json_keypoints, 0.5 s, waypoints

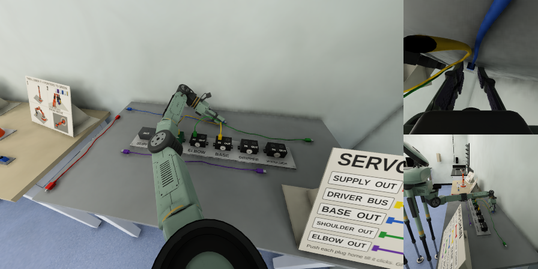R 858 -15 24, -17 -85 -49, 96 -2 -29, 30. Base. Camera 237 10 501, 71 9 -70, 12 -99 0
{"arm": {"points": [877.7, 87.3, 83.1, 833.9, -14.8, 31.3, 881.7, -15.6, 16.6]}, "base": [0.0, 0.0, 0.000]}

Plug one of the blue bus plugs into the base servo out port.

{"arm": {"points": [877.8, 87.2, 83.0, 845.5, -15.1, 27.7, 870.4, -15.5, 20.0]}}
